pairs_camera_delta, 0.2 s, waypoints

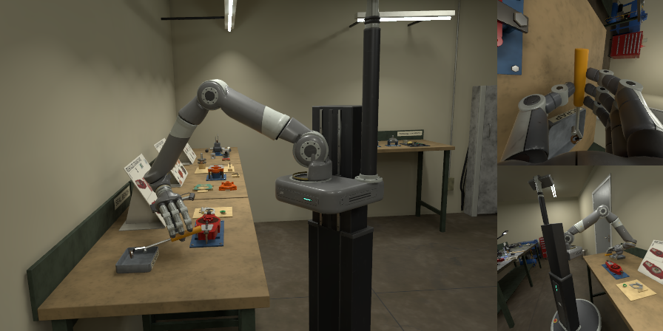R -233 229 1352, 43 67 -61, 5 -69 -72, 15, tips 0 -21 175, 30 17 178, 0 17 178, -30 17 178. Base. Camera 1419, -3 -98 -17

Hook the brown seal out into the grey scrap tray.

position x=-7 y=-8 z=-5 rotation rx=+5.4 ry=+1.1 rz=-7.3 grip=-14 thumb thumb_x=+0 thumb_y=+26 thumb_z=-12 index index_x=+0 index_y=-17 index_z=-7 middle middle_x=+0 middle_y=-16 middle_z=-6 ring ring_x=+0 ring_y=-15 ring_z=-6
